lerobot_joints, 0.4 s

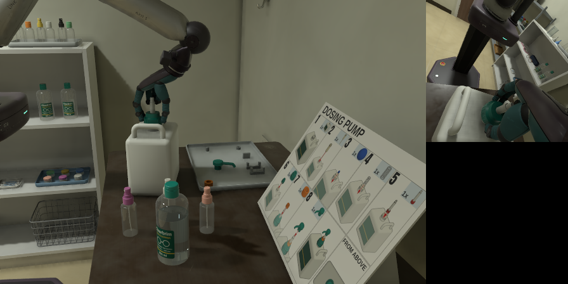R joints 0 47 -4 72 15 96 -163, 514 12 195, 0 1 -100, -91 41 1, 44, tips 15 16 125, 24 76 126, 7 76 126, -10 40 66, -21 39 60. Torso joints 671. Base. Camera 597 -959 475, 7 94 -34, 100 -8 1
{"j1.pos": -0.1, "j2.pos": 47.4, "j3.pos": -4.1, "j4.pos": 71.9, "j5.pos": 15.5, "j6.pos": 96.2, "j7.pos": -162.9, "grip.pos": 46, "thumb_x.pos": 15.4, "thumb_y.pos": 16.3, "thumb_z.pos": 124.7, "index_x.pos": 23.6, "index_y.pos": 75.9, "index_z.pos": 125.9, "middle_x.pos": 6.5, "middle_y.pos": 75.7, "middle_z.pos": 125.5, "ring_x.pos": -10.0, "ring_y.pos": 40.3, "ring_z.pos": 66.3, "little_x.pos": -21.2, "little_y.pos": 39.2, "little_z.pos": 59.9, "t1.pos": 671.4, "forward.pos": 0.0, "left.pos": 0.0, "turn_left.pos": 0.0}

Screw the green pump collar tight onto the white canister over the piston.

{"j1.pos": 0.2, "j2.pos": 47.3, "j3.pos": -4.3, "j4.pos": 72.2, "j5.pos": 16.6, "j6.pos": 95.8, "j7.pos": -161.4, "grip.pos": 27, "thumb_x.pos": 17.3, "thumb_y.pos": 42.2, "thumb_z.pos": 119.2, "index_x.pos": 22.7, "index_y.pos": 61.1, "index_z.pos": 123.3, "middle_x.pos": 5.5, "middle_y.pos": 62.7, "middle_z.pos": 122.1, "ring_x.pos": -10.0, "ring_y.pos": 40.3, "ring_z.pos": 62.2, "little_x.pos": -20.3, "little_y.pos": 39.2, "little_z.pos": 56.5, "t1.pos": 671.4, "forward.pos": 0.0, "left.pos": 0.1, "turn_left.pos": 0.0}
